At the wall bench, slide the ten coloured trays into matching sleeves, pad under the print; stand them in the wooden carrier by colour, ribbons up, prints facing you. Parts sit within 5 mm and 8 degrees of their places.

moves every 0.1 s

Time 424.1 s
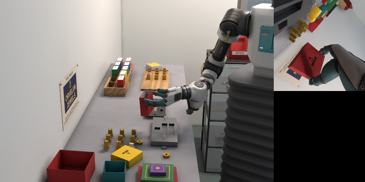C520 R516641625403495525475506403086t515497625i524598626m507597626r490542556l478542551e600630704

R532504500499475506500
R530504501498475504500
R529504501498475502500
R527503501498477501500
R521503501498481500500
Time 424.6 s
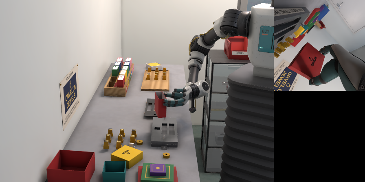C520 R531642625402490483517501401086t515497625i524598626m507597626r490542556l478542551e584605722

R515502500499486500500
R508501499500493500500
R503500499500498500500
hold
hold
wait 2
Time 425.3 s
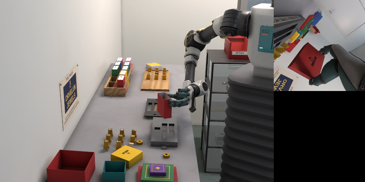C520 R534643625404490474526500403086t515497625i524598626m507597626r490542556l478542551e578599724

R499500498
R498500497
R498500497
hold
hold
hold
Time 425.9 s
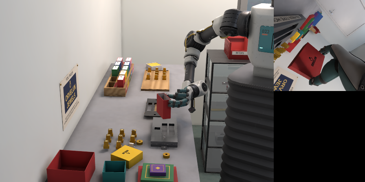C520 R533643624404490474526500403086t515497625i524598626m507597626r490542556l478542551e578600723

B499499499
B496497497
R500499499 B492493494
B488489490
B484486487
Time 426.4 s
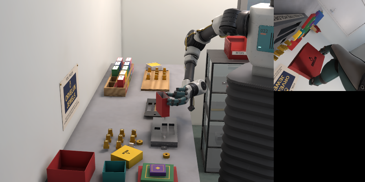C520 R532644631403490476524501403086t515497625i524598626m507597626r490542556l478542551e579600728

B480483484
B477481482
B474479479
B471476477
B469474475
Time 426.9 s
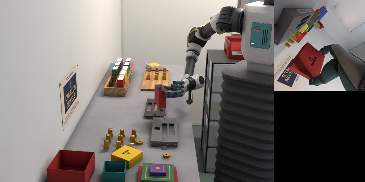C520 R531643658402490484516500401086t515497625i524598626m507597626r490542556l478542551e585600749

B468473474
B467472473
B466471473
B465471473
B465472472
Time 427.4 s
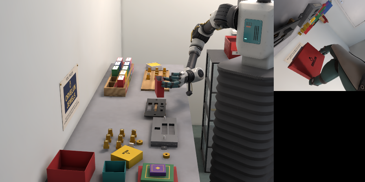C520 R533644693401490494506500400086t515497625i524598626m507597626r490542556l478542551e595600778

B466473473
B468473474
B470474476
B472476477
B474478479
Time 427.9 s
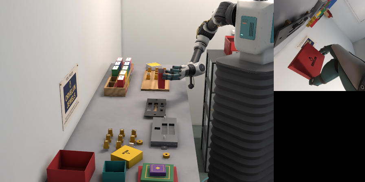C520 R538643725401490503497500400086t515497625i524598626m507597626r490542556l478542551e608600804

B478481482
B480484485
B484487487
B488490490
B492493493
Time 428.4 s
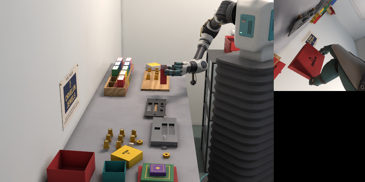C520 R542643741401490508492500400086t515497625i524598626m507597626r490542556l478542551e617600819

hold
hold
hold
hold
hold
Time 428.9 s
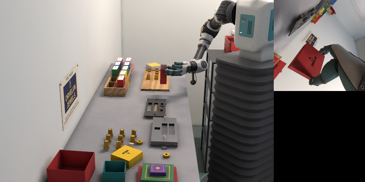C520 R542643741401490508492500400086t515497625i524598626m507597626r490542556l478542551e618600820

hold
hold
hold
hold
R502508498
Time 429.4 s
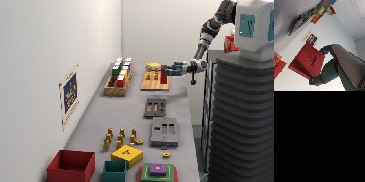C520 R542644742401490508492500400086t515497625i524598626m507597626r490542556l478542551e617600820

R504518498500500501500
R505530498
R504537498501500501500
R503537498
R501531498
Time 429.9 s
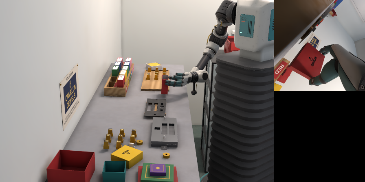C520 R544660741401488508492501400086t515497625i524598626m507597626r490542556l478542551e628612812

R500522499
R500514499t500510501i500494501m500495500r500501499
R500506499t500503501i500498501m500498500r500501500
Rt500499500i500501500m500501500r500499500
Rt500497500i500503500m500503500r500499500
Rt501496499m500505500
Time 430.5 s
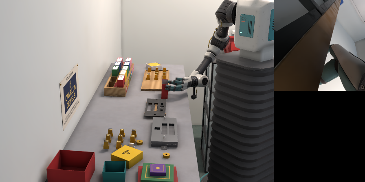C520 R544666741401488508492501400091t515494624i524600626m507599626r490542556l478542551e630617809

Rt501493498i500505499m500508500r500500503l500499501
Rt500495499i500505499m500506500r500499504l501498505
Rr500499508l500499504
Rl500499503
Rl500500502
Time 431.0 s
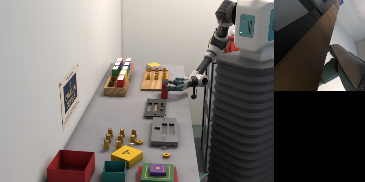C520 R544666742401488508492501400096t515488623i524605625m507606626r490540564l478540556e630617809

Rr500500502
Rl501500502
Rr500500501
Rl500500502
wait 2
R508494498l501499501
R515487498
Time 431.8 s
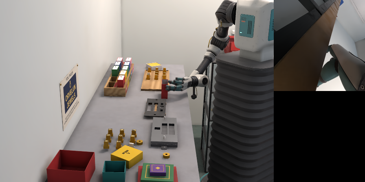C520 R545665741401488508492501400096t515488623i524605625m507606626r490540566l478539559e631616809

R515477498
R510469499500500501500
R504467498
R500471498500500500500
R499482498
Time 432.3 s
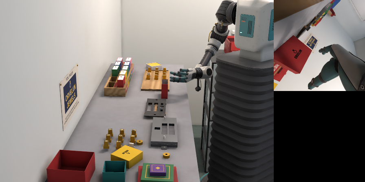C520 R550651741401488508492501400096t515488623i524605625m507606626r490540566l479539560e630607816

hold
hold
R500499498
hold
hold
hold
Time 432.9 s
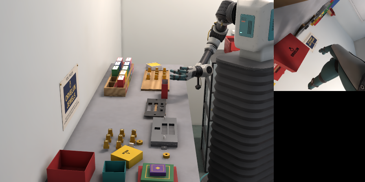C520 R550650741401488508492501400096t515488623i524605625m507606626r490540566l479539560e629606817

B498497500
B493493500
B488487499
B484482499
B481478499
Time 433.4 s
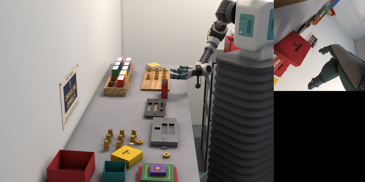C520 R550650747401488508492501400096t515488623i524605625m507606626r490540566l479539560e630606823

B477475499
B475472499
B473470499
B472469499
B472470499
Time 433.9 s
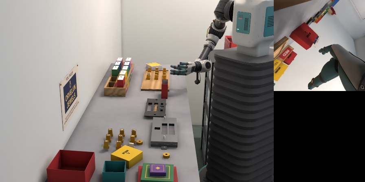C520 R553650768401488509491501400096t515488623i524605625m507606626r490540566l479539560e632606843

B474471499
B476473499
B479476499
B481480499
B486484499
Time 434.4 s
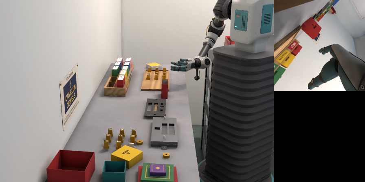C520 R555650787401488509491501400096t515488623i524605625m507606626r490540566l479539560e635606861

B490489499
B495495500
hold
hold
hold
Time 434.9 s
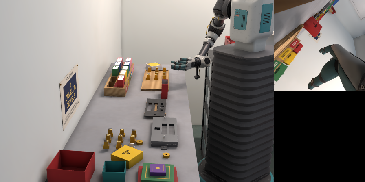C520 R556650790401488509491501400096t515488623i524605625m507606626r490540566l479539560e636606865

hold
hold
hold
hold
hold
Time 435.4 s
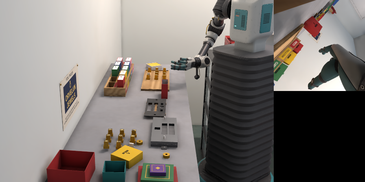C520 R556650791401488509491501400096t515488623i524605625m507606626r490540566l479539560e636606866

R491494498497501500500
R481489499492503499500
R466487504487506497500
R454489511483509495500
R445493517479511493500
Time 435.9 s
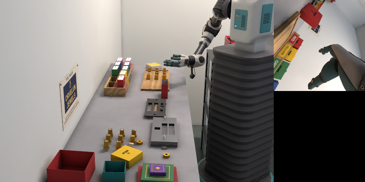C520 R543646793402494518483485403096t515488623i524605625m507606626r490540566l479539560e628607865

R442495521477513491500
R441496526476514491500
R443496529476515491500
R443495532475516492500
R445494534474516493500
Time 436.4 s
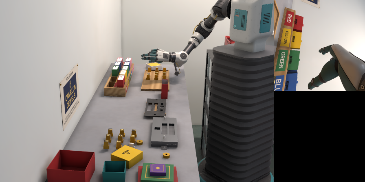C520 R513645808410521538456452424096t515488623i524605625m507606626r490540566l479539560e613609862

R447494538473517494500
R449492540473517496500
R452491542471518497500
R455490545470519498500
R461489545470519499500
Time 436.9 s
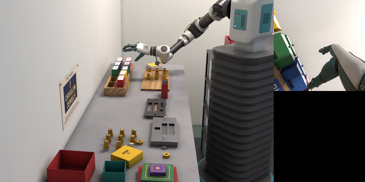C520 R488643830426550545435429472096t515488623i524604625m507606626r490540566l479539560e600608859

R465489546471519501500
R469489546470520502500
R474490546470520503500
R479491544471520504500
R483492544472520505500
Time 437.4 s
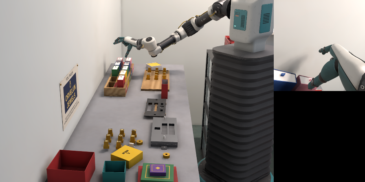C520 R473640854438570535439428534096t515488623i524604625m507606626r490540566l479539560e591604857

R488494543472520505500
R491496542471520506500
R495499540472520507500
R499503538472520507500
R504507537473520507500
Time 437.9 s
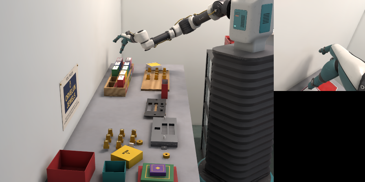C520 R468640875439577518467454582096t515488623i524604625m507606626r490540566l479539560e585601855

R508512535473521506500
R516523532474521505500
R522532529475520503500
R527538521482515500500
R529539512488510497500
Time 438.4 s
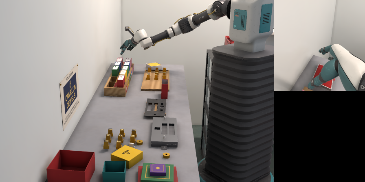C520 R475654890437578505501494600096t515488623i524604625m507606626r490540566l479539560e585600855

R525532505494505496500
R519522502498502496500
R511510499500500498500
hold
hold
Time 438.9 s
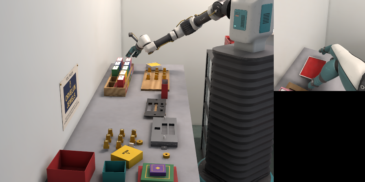C520 R484665892441581503505500600096t515488623i524604625m507606626r490540566l479539560e588603856

R501497499
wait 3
R502496499
R503496498
hold
hold
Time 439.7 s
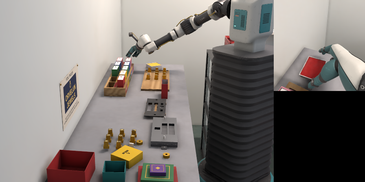C520 R484665892441581503505500600096t515488623i524604625m507606626r490540566l479539560e589602857

hold
R502506501
R503514503
R504521502
R503520500
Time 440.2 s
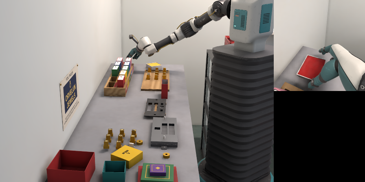C520 R484670893441581503505500600096t515488623i524604625m507606626r490540566l479539560e588607853

R502518498
R501514498
R501507498
hold
hold
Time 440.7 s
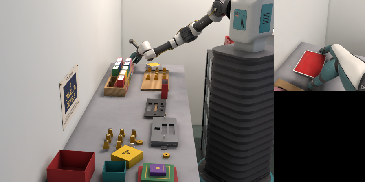C520 R485677893441581503505500600096t515488623i524604625m507606626r490540566l479539560e587614847

Rt500505502i500494501m500494500
Rt500511502i500488501m500488500
Rt500511501
Rt500505500m500496500
Rt500499500i500505499
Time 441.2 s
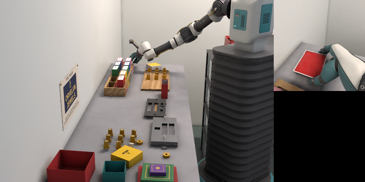C520 R485677893441581503505500600084t515496624i524595626m507596626r490540566l479539560e587614847

Rt500505502i499501501m500498500r500500499l500500499
Rt500511502i499497501m500495500r500500497l500500497
Rt500517501i499492501m500491499
Rr500500497l501500497
Rt500513501i500493501r500500497l501501497
hold
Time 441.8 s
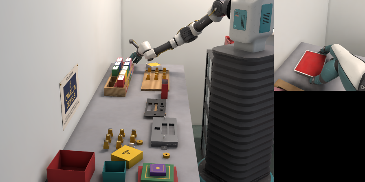C520 R485677893441581503505500600081t515500625i523595626m507595625r490540561l479539555e587613847

Rr500500497l500500498
Rr500500497l500500498
hold
R502494500500499500500
R502486502501499500500t501513501m499492500r499501498l500501499
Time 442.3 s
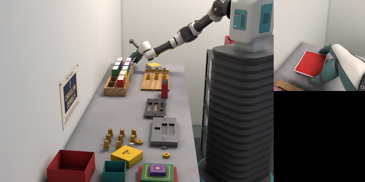C520 R485676893441581503504500600081t515499625i524595626m507595625r491540558l479540553e587613848

R502481507504497498500
R502480515508495496500
R502480521512492494500r500501499l500501499
R500477523515489492500
R498474520518485489500
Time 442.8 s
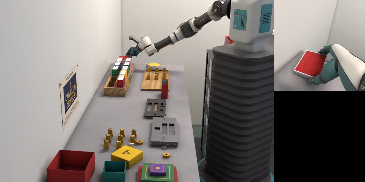C520 R485667903449585511490481598081t515499625i524595626m506595625r490541557l478541551e588607853

R495471516520482486500m500492500r500502499
R492470508520480483500
R490471500520479482500
R488473492519478481500
R487475487518478480500
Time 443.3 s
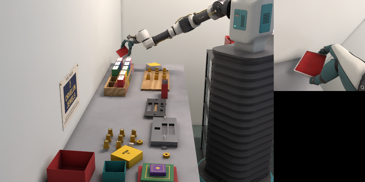C520 R480654905470592527447460575081t515499625i524595626m506595625r490543556l478541551e585599857

R487476482518477480500
R489479478517477480500
R489480474517477480500
R489481471517476480500
R490482468516475480500t499512501i500495500
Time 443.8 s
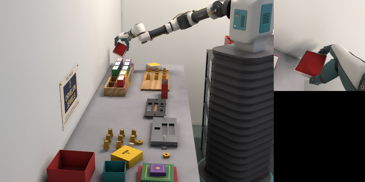C520 R473644894488588547410470533081t515499625i524595626m506595625r490543556l478541551e582593857

R492483466515475481500
R494484464515475482500
R495485463515474483500
R496485460515473483500
R497487459514472483500
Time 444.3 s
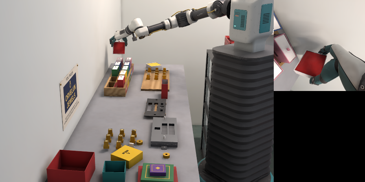C520 R469637876488576564401498483081t515499625i524595626m506595625r490543556l478541551e579590856

R498487457513471485500
R499488455512470486500
R501489454512470487500
R502490452511469488500
R504491450510468490500
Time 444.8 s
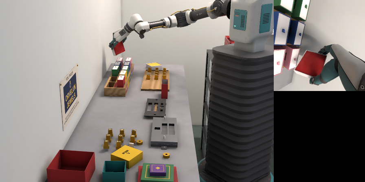C520 R468632852469566568427528438081t515499625i524595626m506595625r490543556l478541551e577590855

R506491448509467491500
R508491446509467492500
R510492443507466493500
R512493441506466494500
R515494441504467496500
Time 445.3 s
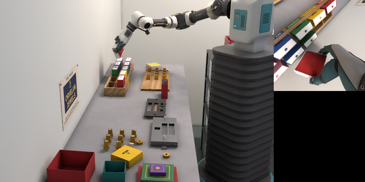C520 R471629822441564549477545414081t515499625i524595626m506595625r490543556l478541551e576593852

R518495439502467497500
R521495440501468497500
R523496442499471497500
R525498442497473497500
R527500443495475497500
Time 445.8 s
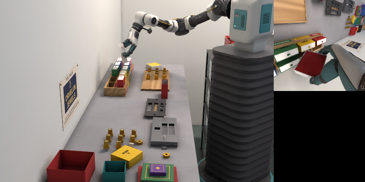C520 R482628790427567512526544414081t515499625i524595626m506595625r490543556l478541551e574601845

R529501445493478496500
R532502446492481495500
R534504447491484493500
R533505452490488491500
R531506458490491490500
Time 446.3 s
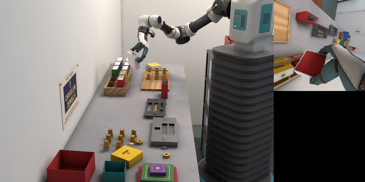C520 R499630763436574481555526420081t515499625i524595626m506595625r490543556l478541551e574613834

R527506465492494490500
R522506472494497490500
R516504481496499492500
R508501491
R503499498499500499500
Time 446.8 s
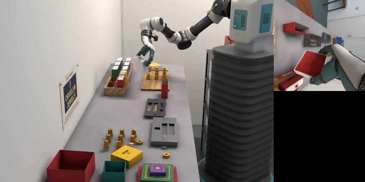C520 R507633752446580472560513421081t515499625i524595626m506595625r490543556l478541551e575619827

hold
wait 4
R501499500
hold
hold
hold
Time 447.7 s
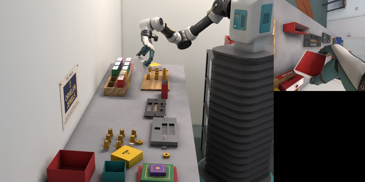C520 R507634752446579472560513421081t515499625i524595626m506595625r490543556l478541551e575619827

B501503497
B504512489
R501498498t501511501i499494501m500492500 B509525477
B513537465
B518548456
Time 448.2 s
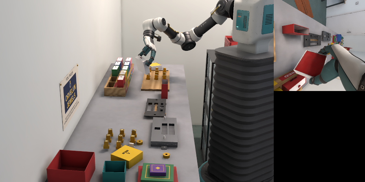C520 R510634753444579476554513417081t515499625i523595626m506594625r490543556l478541551e582620822

B520554450
B522558446
B522558445
B522556447
Rt499512501 B519549453
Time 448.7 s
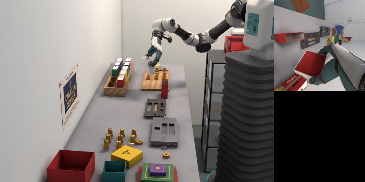C520 R518633749440579487537513408081t516499625i523595626m506594625r490543556l478541551e602619804

B516541461
B511531471
B506518483
B502508492
B502510490
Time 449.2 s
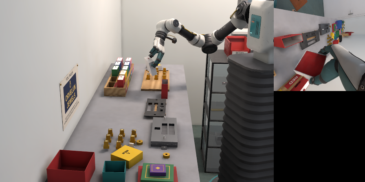C520 R521634748440579492529513405081t515499625i523595626m506594625r490543556l478541551e610619795

B505521480
B508536467
B511547458
B513556450
B515560446
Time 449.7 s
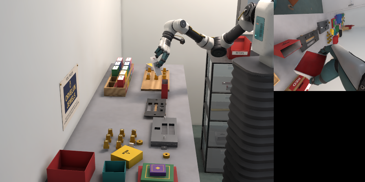C520 R529633744439579501515513402081t515499625i523595626m506594625r490543556l478541551e622620780

B516562444
B515559447
B513553451
B510543459
B507532470
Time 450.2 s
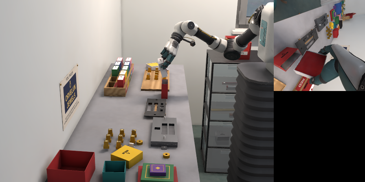C520 R537634739440579512498513401081t515499625i523595626m506594625r490543556l478541551e637619757

B504521481
hold
hold
hold
hold
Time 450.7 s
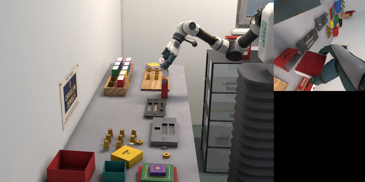C520 R539634740441580513496512401081t515499625i523595626m506594625r490543556l478541551e639619752

hold
hold
hold
Rt498511501i500495501
hold
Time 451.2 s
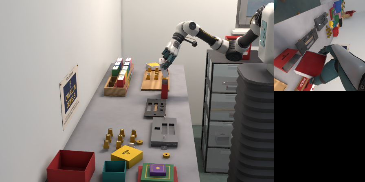C520 R538634738441579513496513401081t514499625i523595626m506594625r490543556l478541551e639619752

hold
R501503502
R501508505500499500500t501512501
R502512506
R502512505
